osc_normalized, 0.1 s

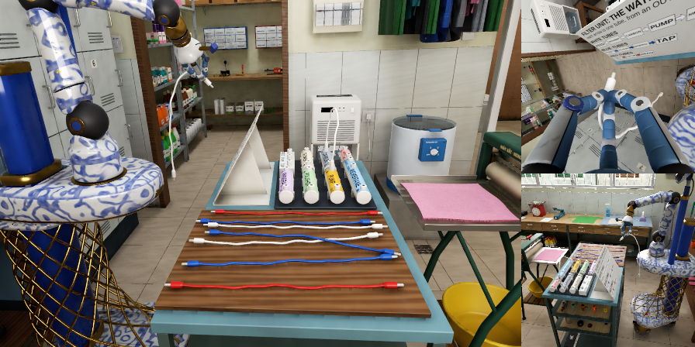R 337 252 1217, 14 64 -75, -60 -55 -58, 0, tips 0 -8 148, 5 3 146, -7 6 148. Base. Camera 697 -936 1345, -14 92 -37, 99 13 -4

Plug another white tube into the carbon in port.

[0.000, 0.000, 0.000, 0.000, 0.000, 0.000, 1.00, 0.000, 0.000, 0.000, 0.000, 0.000, 0.000, 0.000, 0.000, 0.000, 0.000, 0.000, 0.000]
